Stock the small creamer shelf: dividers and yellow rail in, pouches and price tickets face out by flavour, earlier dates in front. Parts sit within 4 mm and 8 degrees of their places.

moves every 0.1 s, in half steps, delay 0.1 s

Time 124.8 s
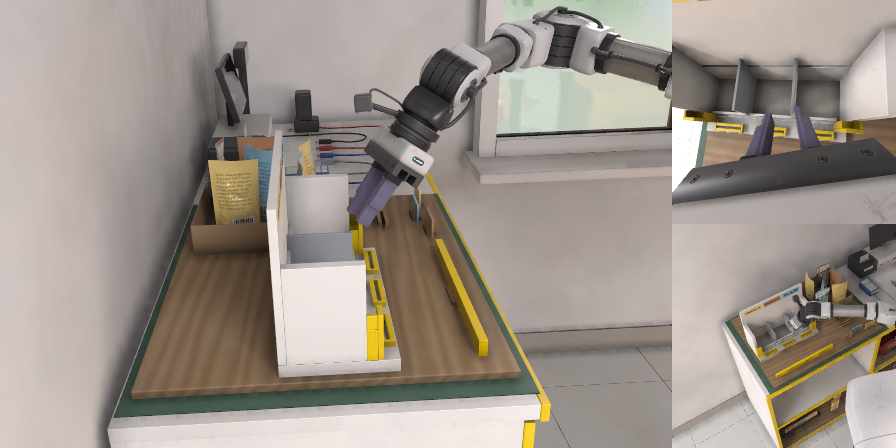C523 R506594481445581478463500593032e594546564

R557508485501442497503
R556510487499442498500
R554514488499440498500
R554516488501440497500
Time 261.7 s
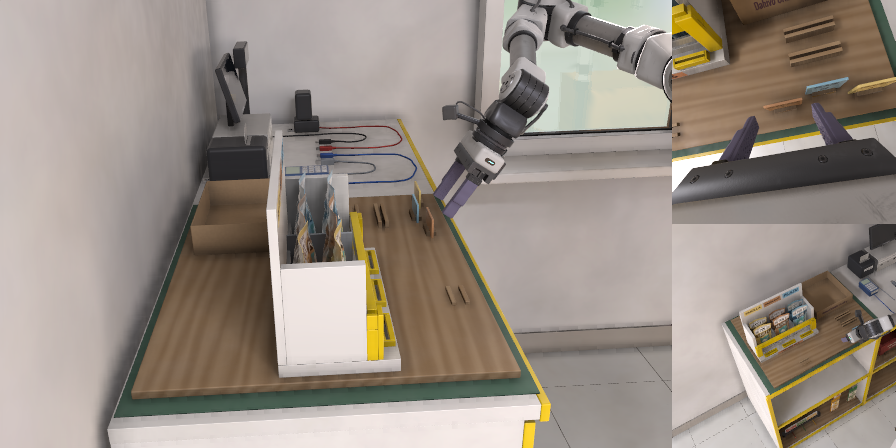C523 R542615537444583496494500600069e601545624

R480532500
R483526501
R488514499
hold
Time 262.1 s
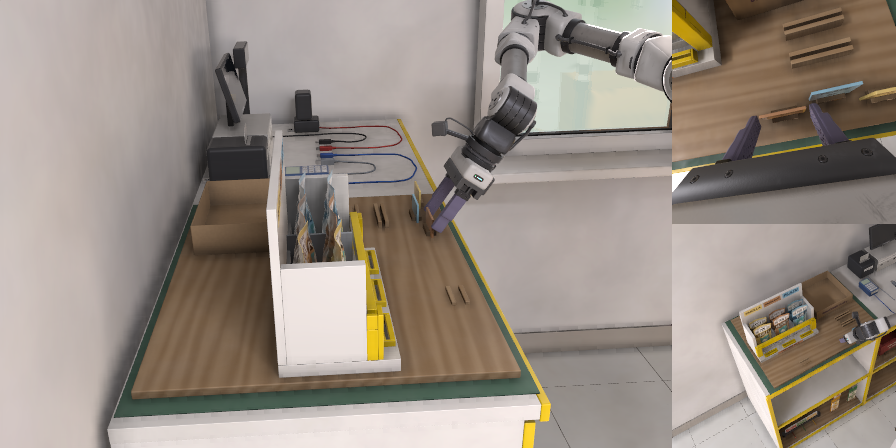C523 R538620537444583496494500600069e599548623

hold
R500500500500500500492
hold
R500502500
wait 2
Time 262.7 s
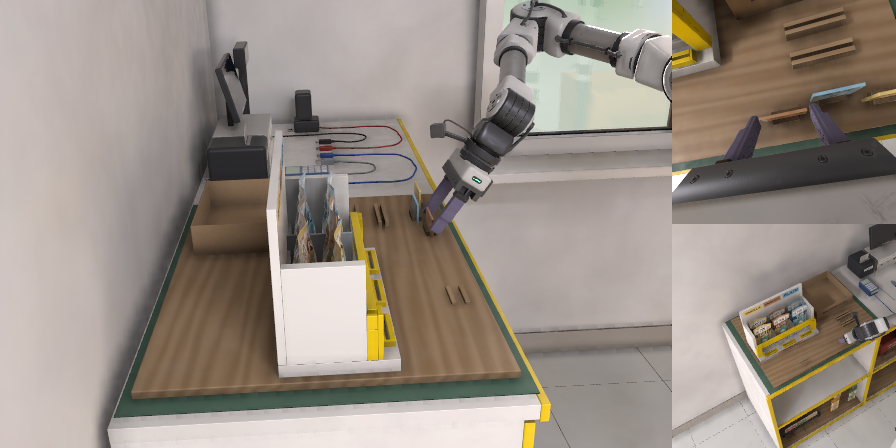C523 R538620537444583496494500600066e599549623

R500500500500500500492
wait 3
R500500500500500500492
hold
hold
R500482500
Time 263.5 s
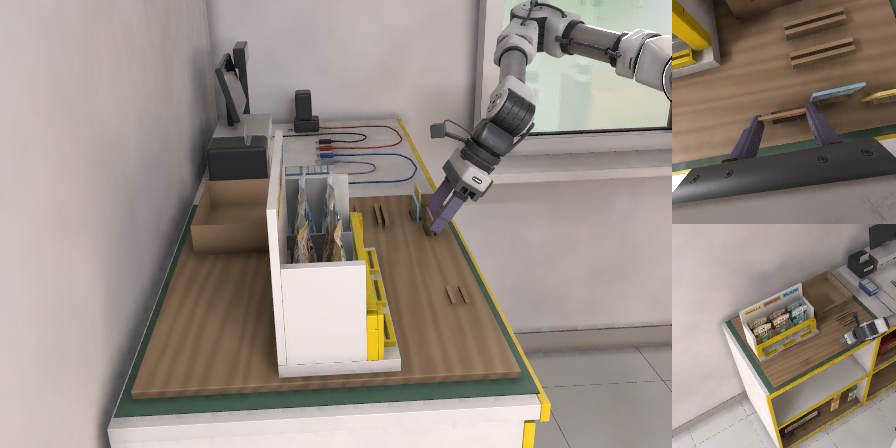C523 R538620537444583496494500600059e599549623

R499462498e505468496
R495450480
R489450457
R478460429
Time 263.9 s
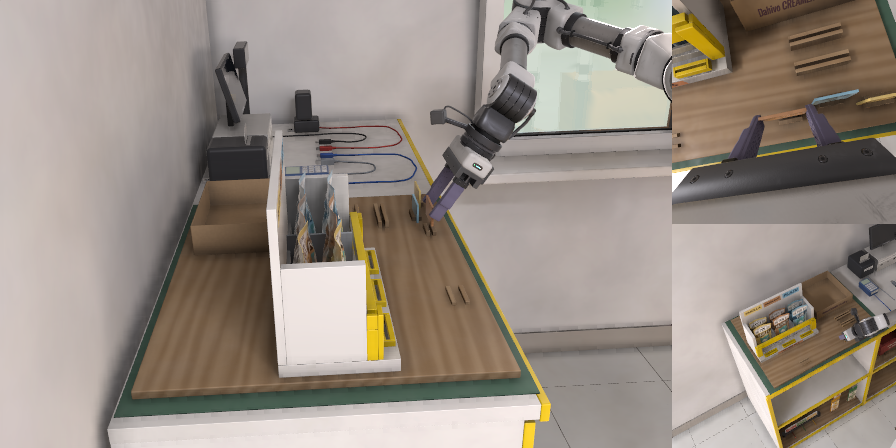C523 R538613534444583496494500600059e599544622

R469470409
R467480396
R468484393
R467490392e438498401
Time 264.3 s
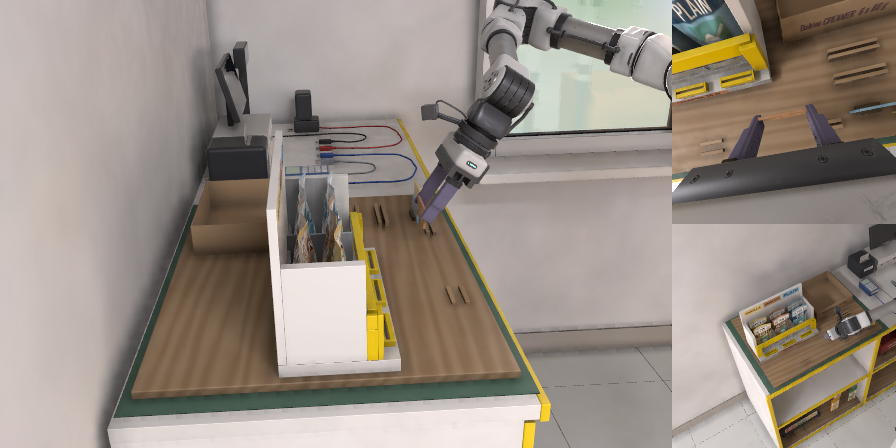C523 R531606512444583497494500600059e582542602

R466492393
R464494393
R465498395
R463502396501500502500
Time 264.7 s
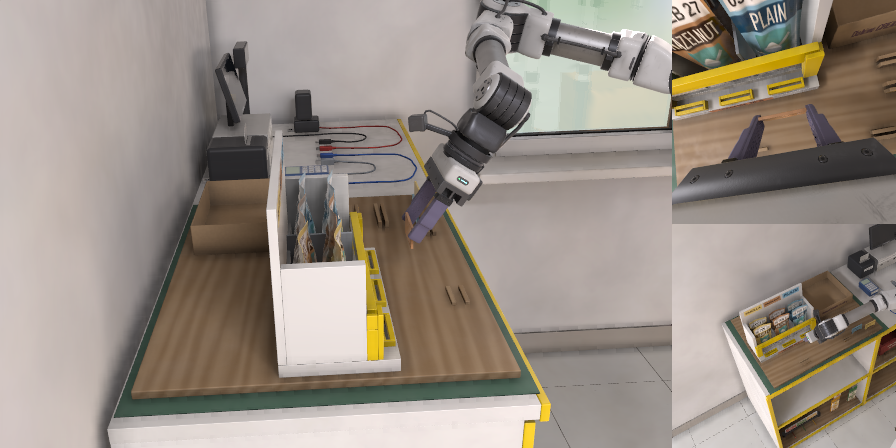C523 R525605493445583497494500600059e574542586

R464506400
R467512420
R473516446
R482512475
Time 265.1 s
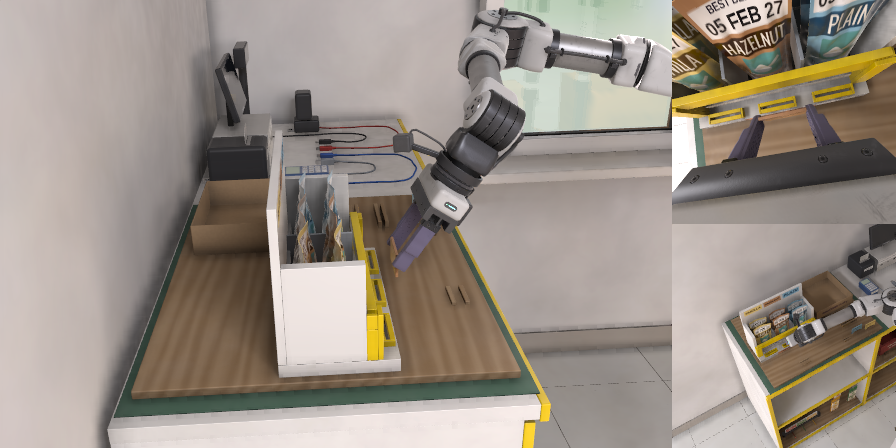C523 R518607474444583497494499600059e568546565

hold
R500500500
hold
R499502498
R490508498
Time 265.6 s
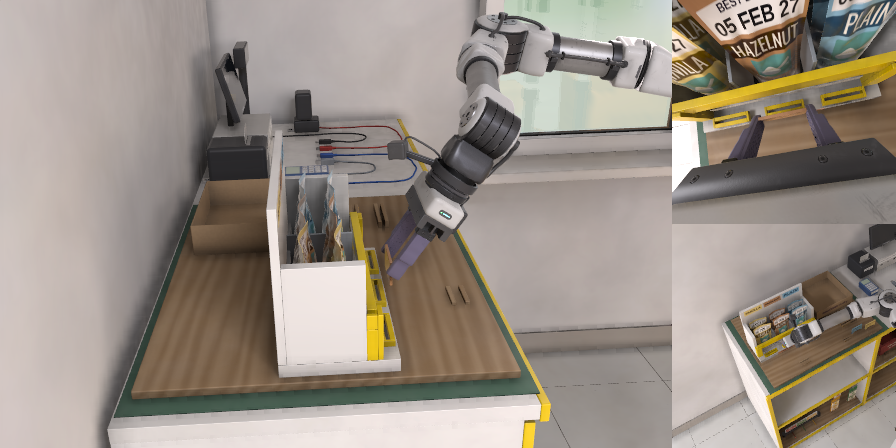C523 R516608472444583497494500600059e568547562

R481516498
R479520499
R486520498
R493520499
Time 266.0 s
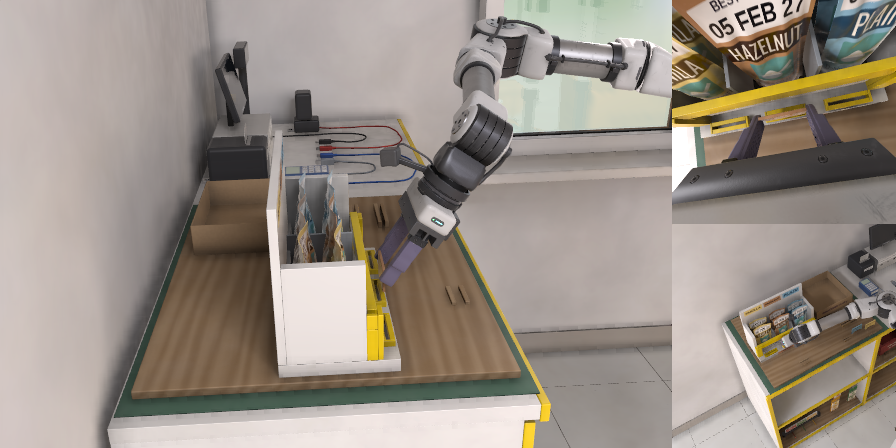C523 R514611471444583497494500600059e567549561

R497518499
R498518501
R500516500
hold
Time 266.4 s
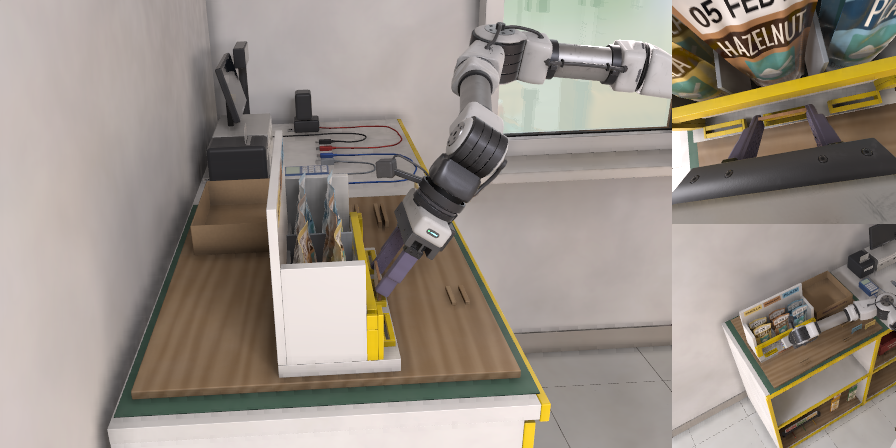C523 R512615471444583497494500600059e567551560

R500504500
hold
hold
R500502500500500500510
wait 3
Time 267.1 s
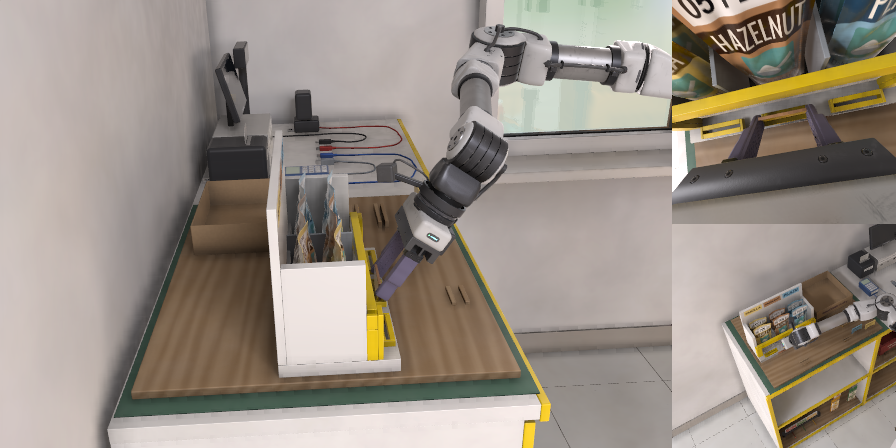C523 R513616471444583497494500600059e567552560

hold
hold
hold
hold
